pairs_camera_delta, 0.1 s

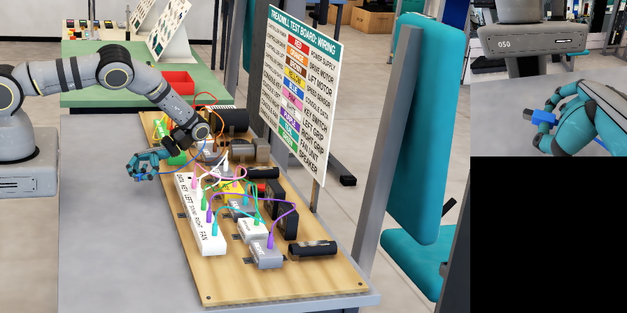R -259 63 1636, -26 89 -36, -95 -18 26, 3, tips 14 27 90, 19 47 92, 6 38 53. Base. Camera 1542, 7 -92 -38

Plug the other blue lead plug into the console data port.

position x=+0 y=-2 z=-1 rotation rx=+0.4 ry=+1.1 rz=+0.2 grip=-3 thumb thumb_x=+2 thumb_y=+11 thumb_z=-5 index index_x=-1 index_y=-10 index_z=-7 middle middle_x=+0 middle_y=+0 middle_z=+0 | base forward=+0 left=+0 turn_left=+0.0
